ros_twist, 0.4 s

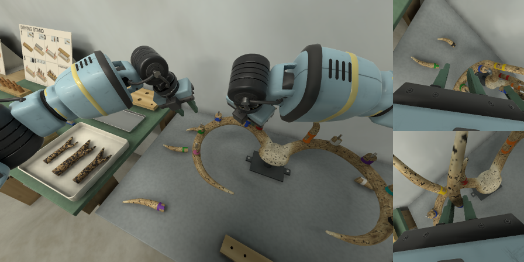R 564 -164 218, 44 -32 -84, -73 -67 -13, 21. L 628 27 199, 30 -39 -87, -9 -92 38, 41. Base. Head 0 46. Camera 200 0 538, 70 0 -72, 0 -100 0

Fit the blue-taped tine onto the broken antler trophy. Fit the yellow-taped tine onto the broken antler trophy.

right_twist: {linear: {x: 0.079, y: 0.138, z: 0.023}, angular: {x: -0.36, y: -0.06, z: 0.22}}
right_gripper: {position: 0.001}
left_twist: {linear: {x: 0.050, y: 0.134, z: -0.085}, angular: {x: -0.19, y: 0.50, z: 0.45}}
left_gripper: {position: 0.041}
cmd_vel: {linear: {x: 0.000, y: 0.000}, angular: {z: 0.000}}
head: {pan: 0.00, tilt: 0.00}
